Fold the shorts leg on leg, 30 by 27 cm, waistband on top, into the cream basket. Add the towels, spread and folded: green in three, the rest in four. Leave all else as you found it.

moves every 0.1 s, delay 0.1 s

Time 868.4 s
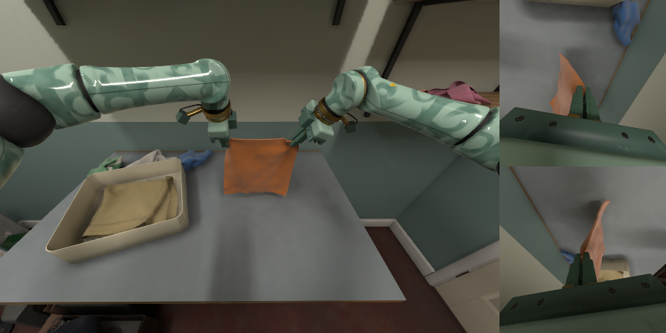C541 R535576365457585532505537407004e605540293 L481576364499593538495462593003e422524301 E500540

hold
hold
hold
hold
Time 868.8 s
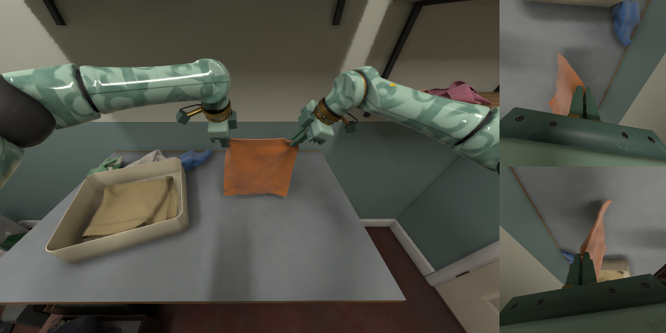C541 R535576365457585532505537407004e605540293 L481576364499593538495462593003e422524301 E500540

hold
hold
hold
hold
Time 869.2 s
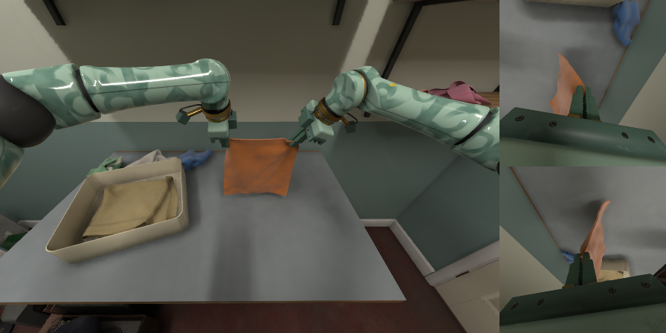C541 R535576365457585532505537407004e605540293 L481576364499593538495462593003e422524301 E500540

hold
hold
hold
hold
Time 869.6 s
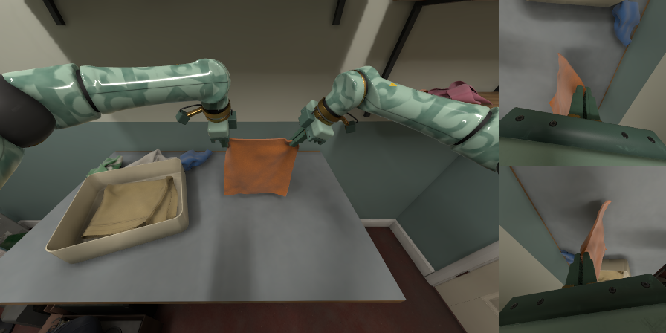C541 R535576365457585532505537407004e605540293 L481576364499593538495462593003e422524301 E500540

hold
hold
R500508502 L500508503500501500500
R499518505 L500518506
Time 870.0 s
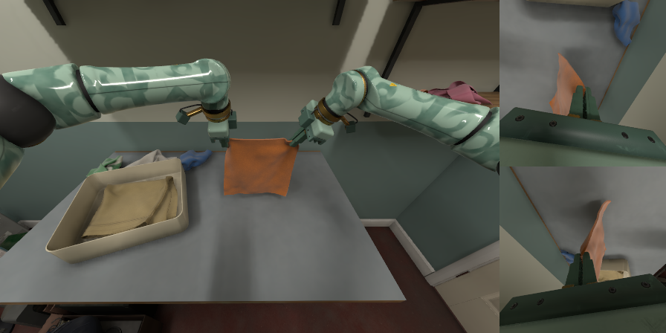C541 R535577365457584532505537407004e605540293 L481577364500593538495462593003e422524301 E500540

R499525504 L501525505e502511503
R500527498 L501527498
R501525483 L501525483
R501522471 L500522471
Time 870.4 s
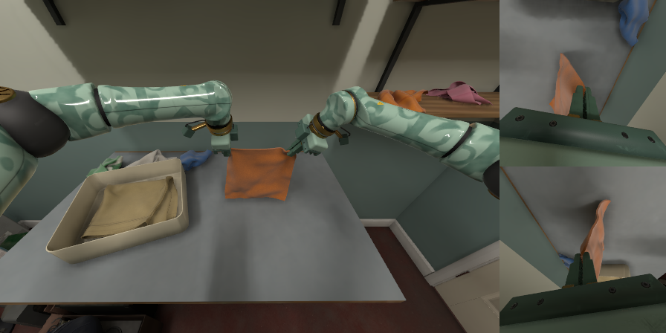C541 R535588365457585532504537407004e605545293 L482588364500593537495463593003e423529302 E500540

R500521467500500500500 L500521467
R500522468 L500522468
R500524470498500500500 L500523470498500500500
R500524472 L500523472
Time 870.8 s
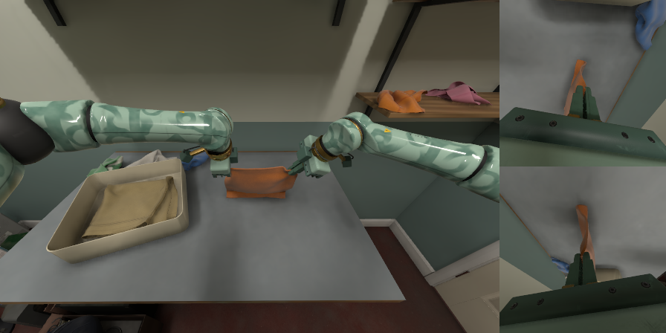C541 R535598352458585532504538407004e612550288 L482598351500593538495462592003e417532301 E500540

R500524473499500500500 L500524472498500501500
R501525472499500500500 L500525473
R501525472498500500500 L500525473
R500525473 L500524472498500500500
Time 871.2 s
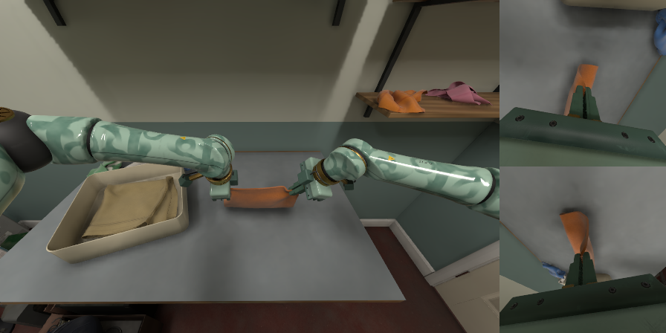C541 R535609340458585531504536407004e617555283 L482609339499593536495464593003e415535301 E500540

R500525473498500500500e507508491 L500524473497501500500
R500525473497500500500e507507492 L500525473497501500500
R501525473497500500500 L500526473497500500500
R501526472497500500500 L501526473497500500500
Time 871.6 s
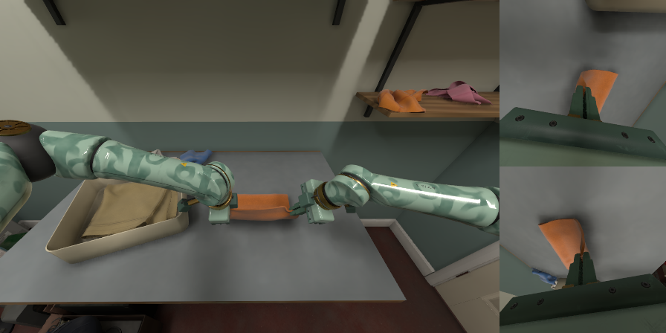C541 R536620328458586527505532406004e620559278 L482619327500595533496467594003e415540301 E500540

R500525472497500500500 L501525472497500500500
R500524472497500500500 L500524471497500500500e503513501
R501522470496500500500 L500522470496500500500e505511501
R501520468495500500500 L500519469495501500500
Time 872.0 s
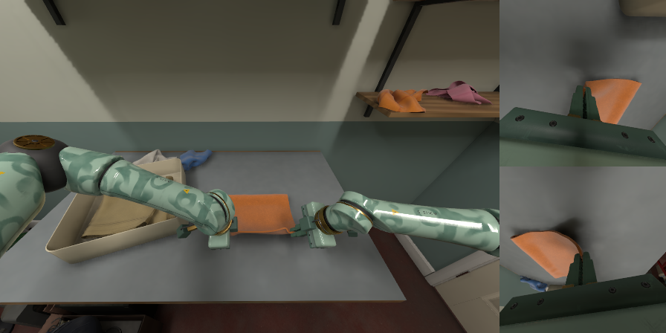C541 R536631316458587524505529404004e622564274 L482631315500596528495472596003e416547302 E500540

R501517466494500500500 L500516466494501500500
R500514467494500500500 L500513467495500500500
R500508473 L500509473496500500500
R500504482 L500505482
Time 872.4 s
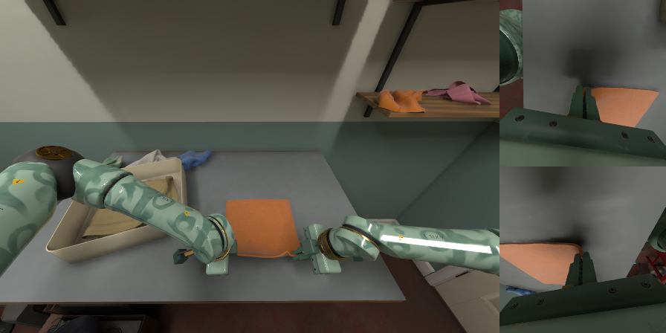C541 R536638302457589517505521402004e624568270 L482638301500598522495478598003e418552302 E500540

R500502491 L500502491
hold
hold
hold
hold
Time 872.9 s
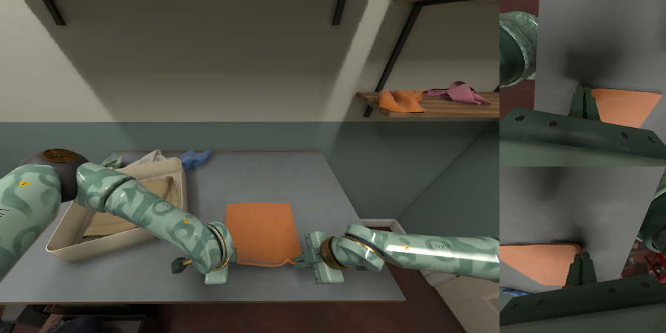C541 R536638299458589517505521402004e625569268 L482638298500598521496480598003e418553302 E500540

R500492502499500500500e500493504 L500491502
R501483506498500500500e501488506 L500483506499500500500
R501476511497501500500e500486507 L499477511498500501500
R500474516497501500500 L499474514497499501500
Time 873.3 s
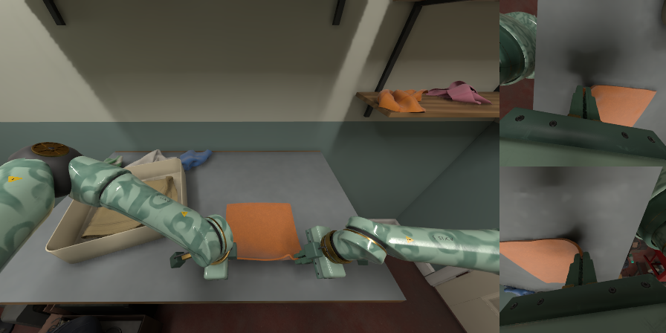C541 R536635300457589516505520402004e625566269 L482635299500598520496480598003e418550302 E500540

R500475520496500500500 L499475518496499500500
R501478522495500500500 L498478521496500500500
R500481525495500499500 L498480525495500500500
R500483528495500499500 L499482528494500500500
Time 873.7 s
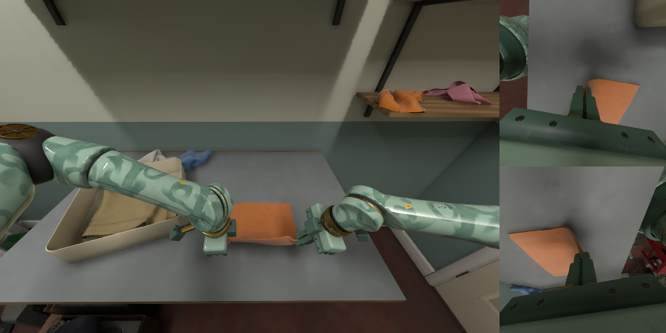C541 R536624308458590511504514401004e624561273 L482624307499599515495485599003e415542302 E500540

R500486530494500500500 L499487530494500499500
R500491531494500500500 L498491531494500499500
R500497531494501500500 L498497531494500500500
R500503530494501500500 L499503530494500500500
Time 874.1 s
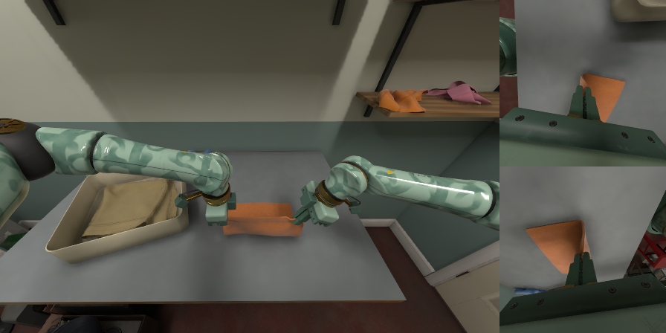C541 R536618323458591502505505400004e619558280 L481618322500600505495495600003e414539301 E500540

R501508530493500500500 L499508530493500500500
R501510530493500499500 L498511530493500500500
R500513529493500499500 L498513529494500500500
R500515528494501499500 L499515527494500499500
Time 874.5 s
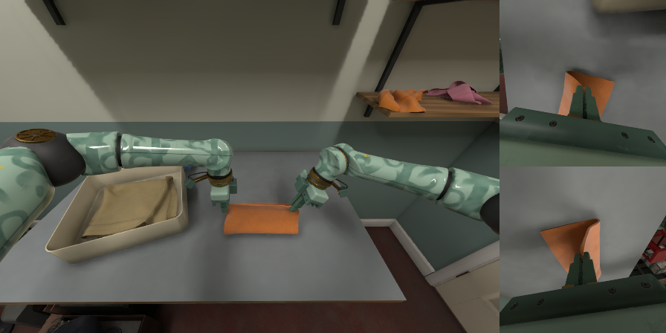C541 R536622336458590492505493400004e610559288 L480622335500600494495506600003e420545303 E500540

R501518525494501499500 L499518525494500500500
R501520523494500500500 L499521523494500500500
R501523522493500500500 L499524522494500500500
R501524520494501499500 L499525520494500500500
